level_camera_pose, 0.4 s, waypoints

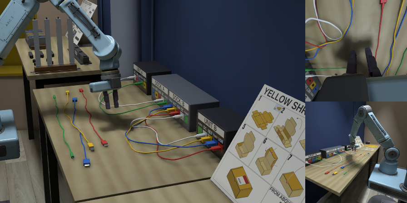R -131 518 1498, 13 97 -23, -87 0 -49, 20. Base. Camera 608, 0 32 95, 100 0 0
R467629625513597477413500451020 B500500500

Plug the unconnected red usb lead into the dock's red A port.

R463632592503596474401500488023
